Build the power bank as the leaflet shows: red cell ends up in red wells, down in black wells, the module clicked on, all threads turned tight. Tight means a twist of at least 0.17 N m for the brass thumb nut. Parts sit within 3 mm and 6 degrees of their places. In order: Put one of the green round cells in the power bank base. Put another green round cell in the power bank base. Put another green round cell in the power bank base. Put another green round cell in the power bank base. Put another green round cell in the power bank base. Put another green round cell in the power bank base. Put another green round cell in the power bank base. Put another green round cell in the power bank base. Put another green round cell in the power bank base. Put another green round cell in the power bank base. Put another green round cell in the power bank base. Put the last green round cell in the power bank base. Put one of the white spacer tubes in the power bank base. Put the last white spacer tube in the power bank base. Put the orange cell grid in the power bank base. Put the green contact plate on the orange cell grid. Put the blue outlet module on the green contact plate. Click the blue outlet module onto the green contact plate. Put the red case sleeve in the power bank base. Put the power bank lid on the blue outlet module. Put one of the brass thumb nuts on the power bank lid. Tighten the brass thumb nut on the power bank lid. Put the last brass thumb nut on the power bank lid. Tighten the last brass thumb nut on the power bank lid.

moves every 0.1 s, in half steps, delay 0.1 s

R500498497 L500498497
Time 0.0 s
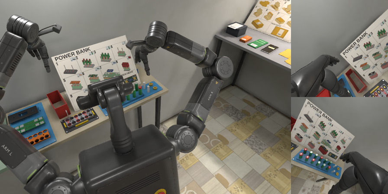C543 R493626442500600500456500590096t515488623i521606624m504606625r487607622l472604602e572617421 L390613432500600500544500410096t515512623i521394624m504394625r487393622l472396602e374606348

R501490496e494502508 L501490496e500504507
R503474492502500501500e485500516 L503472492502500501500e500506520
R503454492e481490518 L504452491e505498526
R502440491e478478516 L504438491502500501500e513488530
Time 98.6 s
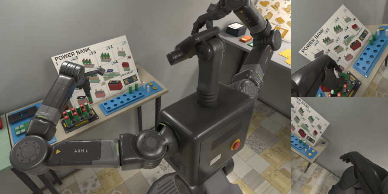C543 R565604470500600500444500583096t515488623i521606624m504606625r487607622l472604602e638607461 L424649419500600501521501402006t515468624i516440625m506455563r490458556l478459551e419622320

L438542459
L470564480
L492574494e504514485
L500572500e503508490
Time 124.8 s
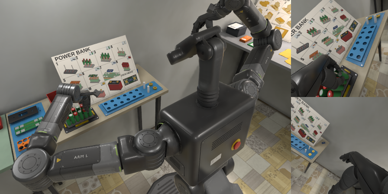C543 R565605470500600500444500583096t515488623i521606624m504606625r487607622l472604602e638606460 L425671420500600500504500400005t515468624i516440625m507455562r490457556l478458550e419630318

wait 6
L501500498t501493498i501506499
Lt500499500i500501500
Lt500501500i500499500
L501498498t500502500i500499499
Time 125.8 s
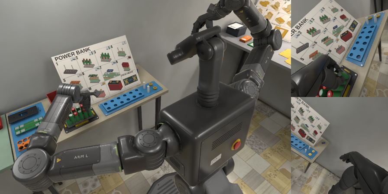C543 R565605470500600500444500583096t515488623i521606624m504606625r487607622l472604602e638606460 L425671420500600500504500400007t515468624i515438626m507455562r490457556l478458550e419630318

L500482500t500502500
L500460500
L500436500500500500500
L509426502500502500500m500500502r500501502l500501501
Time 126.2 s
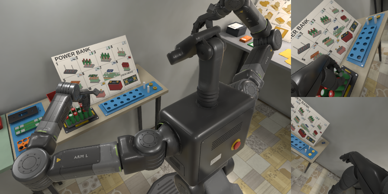C543 R565605470500600500444500583096t515488623i521606624m504606625r487607622l472604602e638606460 L425667420500600500504500400009t515470624i516438625m507455562r490457556l478458550e419629319

L539442522500518500500i500499501m500501505r500502504l500501503e495478534
L575468547500534500500m500503506r500504505l501502506
L602494567500544500500m500501504r500502506l500500504
L611508571500544500500i499500500m500500502r500500504l500500502
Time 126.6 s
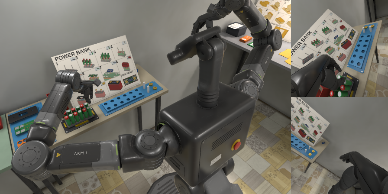C543 R565604470500600500444500583096t515488623i521606624m504606625r487607622l472604602e638606461 L434658426500600500489500401009t515470624i516436626m507457568r490460560l478460555e418626329

L616516572500544500500m500500502r500499503l500500502e501500601
L616518572500542500500m500500502r500500502e510500610
L616516572500542500500m500500502r500500502e517500613
L617518573501544498500m500500502r500500502l500500502
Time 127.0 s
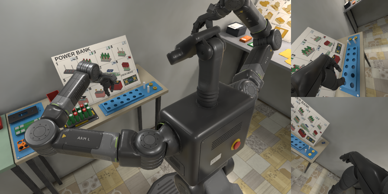C543 R565604470500600500444500583096t515488623i521606624m504606625r487607622l472604602e638606461 L457661441499600500460499408009t515470624i515436626m507457570r490460564l478460557e420626351

L616516572501544498500m500500502
L616516572501544498500m499500502
L614516571503542500500m499500502l501501501e555510614
L613518570503542500500m500500502e564510611
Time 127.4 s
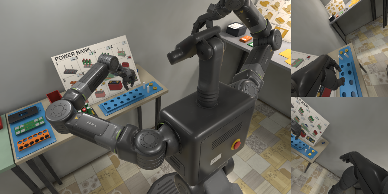C543 R565605471500600500444500583096t515488623i521606624m504606625r487607622l472604602e638606461 L481665456500600499434499425009t515470624i515436626m506457572r490459566l478460559e428629375

L599526562502538501500
L581536549500530500500m500499502
L545544526501516498500
L517548508
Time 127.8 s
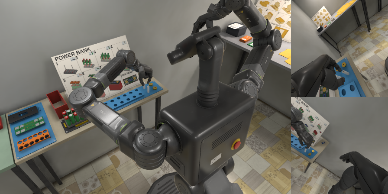C543 R565605471500600500444500583096t515488623i521606624m504606625r487607622l472604602e638606461 L499671468500600499418499443009t515470624i515436626m506457574r490459566l479461559e440633390

L498532499
L498512496
L500498497502500501500
hold
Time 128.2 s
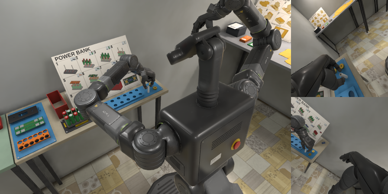C543 R565605470500600500444500583096t515488623i521606624m504606625r487607622l472604602e638606461 L500677468500600500417500444009t515470624i515436626m506456575r490459566l479461559e440636390

hold
hold
hold
L497496498
hold
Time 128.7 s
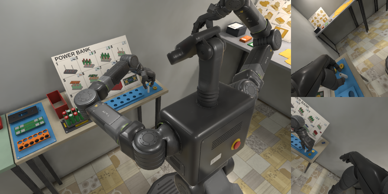C543 R565605471500600500444500583096t515488623i521606624m504606625r487607622l472604602e638606461 L500677468500600500417500444009t515470624i515436626m506456575r490459566l479461559e440635390

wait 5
Lt500495500i501505500
hold
Li501506500
Lt500496500i500506500
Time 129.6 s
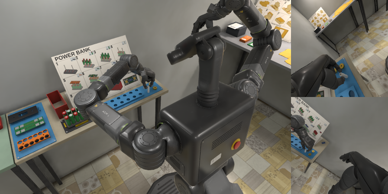C543 R565605471500600500444500583096t515488623i521606624m504606625r487607622l472604602e638606461 L500677468500600500417500444004t515467624i516439626m506456575r490459566l479461559e440635390

Lt500498500i500502500
Lt500496499i500504498m500500499
Lt501492497i502508496m500500497r500500497l500499498
Lt501489496i502511496l501500497
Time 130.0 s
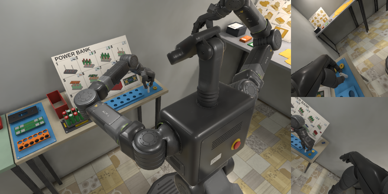C543 R565605471500600500444500583096t515488623i521606624m504606625r487607622l472604602e638606461 L500677468500600500417500444002t515466625i516442626m506456574r490459566l479461559e440635390

Lm500500497r500500497
Lm500500497r500500497l501500498
Lm500500497r500500497l500500498
Lm500500497l500500498
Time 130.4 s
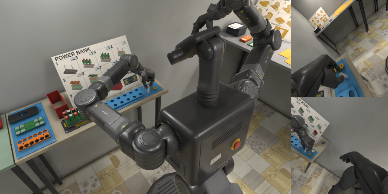C543 R565605471500600500444500583096t515488623i521606624m504606625r487607622l472604602e638606461 L500677468500600500417500444000t515464624i516443625m506456570r490460562l479461556e440635390

Lm500500497r500500497l500500498
hold
L500496497m500500497r500499497l500499498
hold
L500484497m500500497l500499498
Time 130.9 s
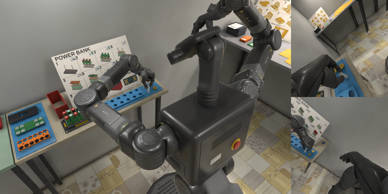C543 R565605471500600500444500583096t515488623i521606624m504606625r487607622l472604602e638606461 L500676468500600500417500444000t515464624i516443625m506456566r490459558l479460553e440635390

L500468497m500500497r499499498
L500444497e502468504
L500428497e504458505
L479424484m500499499r500498499l500499499e493460492
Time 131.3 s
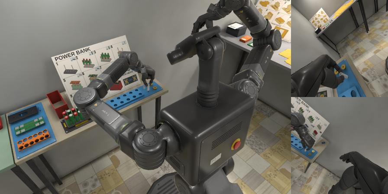C543 R565605471500600500444500583096t515488623i521606624m504606625r487607622l472604602e638606461 L500669468500600500417500444000t515464624i516443625m506456563r490458556l478459551e440630390

L443434462e471472466
L406450442e448486433
L387468430e441498418
L384480428e447504417
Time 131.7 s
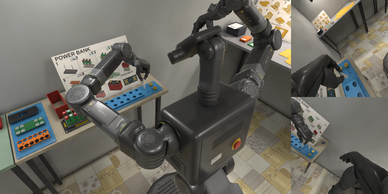C543 R565605471500600500444500583096t515488623i521606624m504606625r487607622l472604602e638606461 L487657461500600501417500444001t515464624i516443625m506455562r490457556l478458551e431626379

L383484427e452506414
L381484428e459504414
L383484429e467502418
L381484428e473502422
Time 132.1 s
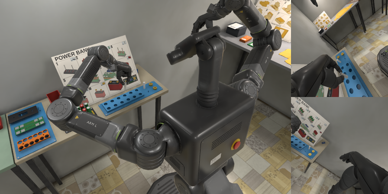C543 R565605471500600500444500583096t515488623i521606624m504606625r487607622l472604602e638606460 L464654447500600501417500444001t515464624i516443625m506455562r490457556l478458551e423627362

L383484427e479502429
L381484425e483500432
L383484427e489498439
L381484428e493494447
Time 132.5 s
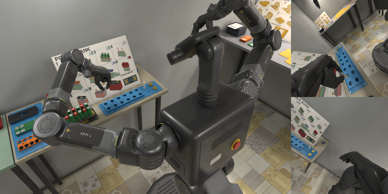C543 R565605470500600500444500583096t515488623i521606624m504606625r487607622l472604602e638606461 L440652433500600501417500444001t515464624i516443625m506455562r490457556l478458551e419628347

L381486428e494492458
L384486428
L386488429
L400496437
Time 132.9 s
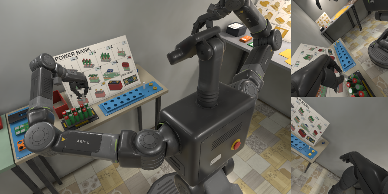C543 R565605470500600500444500583096t515488623i521606624m504606625r487607622l472604602e638607461 L416649419500600501417501444001t515464624i516443625m506455562r490457556l478458551e418627339

L420512450
L451518468
L478512486
hold
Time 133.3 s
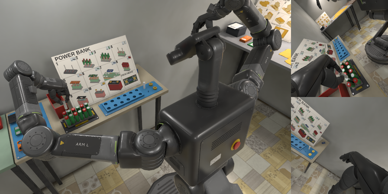C543 R564604470500600500444500583096t515488623i521606624m504606625r487607622l472604602e638607461 L402651410500600501417501444000t515464624i516443625m506455562r490457556l478458551e418628338

hold
hold
hold
hold
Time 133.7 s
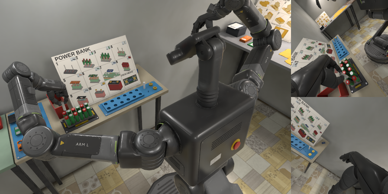C543 R565605470500600500444500583096t515488623i521606624m504606625r487607622l472604602e638607461 L402652410500600500417500444000t515464624i516443625m506455562r490457556l478458551e418627338

L503498500
L504498501
hold
hold
hold
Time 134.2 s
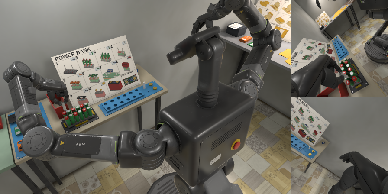C543 R565605470500600500444500583096t515488623i521606624m504606625r487607622l472604602e638607461 L402652410500600500417500444000t515464624i516443625m506455562r490457556l478458551e418628338

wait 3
L503498500
L504500501
L504502501
L503506500
L501508498
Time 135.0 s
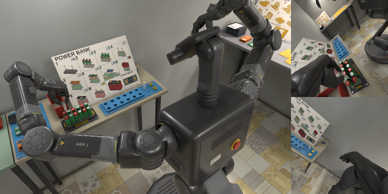C543 R565605470500600500444500583096t515488623i521606624m504606625r487607622l472604602e638607461 L402653411500600500417500444000t515464624i516443625m506455562r490457556l478458551e418628338

L501510498
L501506498
L501502498
hold
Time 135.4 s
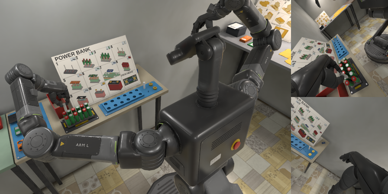C543 R565605470500600500444500583096t515488623i521606624m504606625r487607622l472604602e638607461 L402654410500600500417500444000t515464624i516443625m506455562r490457556l478458551e418629338

hold
L501516498
L500534497e499508492
L500548497e499514492
L500548497e500514490
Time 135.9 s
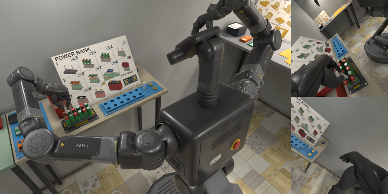C543 R565605470500600500444500583096t515488623i521606624m504606625r487607622l472604602e638607461 L402660410500600500417500444000t515464624i516443625m506455562r490457556l478458551e418630336

L500544497
L501538496
L501520498
hold
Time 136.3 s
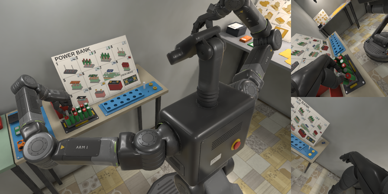C543 R565605470500600500444500583096t515488623i521606624m504606625r487607622l472604602e638606460 L402668410500600500417500444001t515464624i516443625m506455562r490457556l478458551e418633335

hold
hold
L501500498
L501504498
L501508498
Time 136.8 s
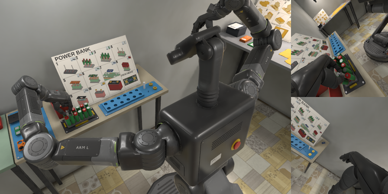C543 R565605470500600500444500583096t515488623i521606624m504606625r487607622l472604602e638606460 L402668410500600500417500444001t515464624i516443625m506455562r490457556l478458551e418633335

L501510498
L501510498
L501510498
L501508498
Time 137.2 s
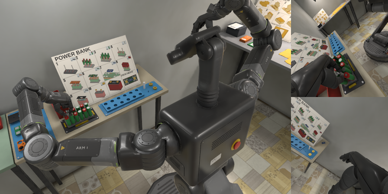C543 R565605470500600500444500583096t515488623i521606624m504606625r487607622l472604602e638606460 L402671410500600500417500444001t515464624i516443625m506455562r490457556l478458551e418634335

L501508498
L501506498
hold
hold
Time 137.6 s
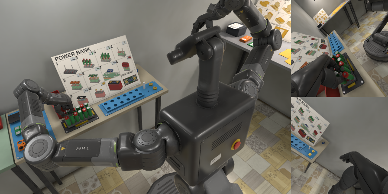C543 R565605470500600500444500583096t515488623i521606624m504606625r487607622l472604602e638606460 L402672410500600500417500444001t515464624i516443625m506455562r490457556l478458551e418635334

L501498498
hold
Lt500493498i501508497
Lt500498499i500503499
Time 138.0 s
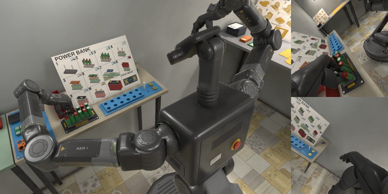C543 R565605470500600500444500583096t515488623i521606624m504606625r487607622l472604602e638606460 L402673410500600500417500444001t515464624i516443625m506455562r490457556l478458551e418635334

Lt500501500i500499500
Lt500501500i500499500
L501494498t500501500i500498500
L501478498t500502500i500498500
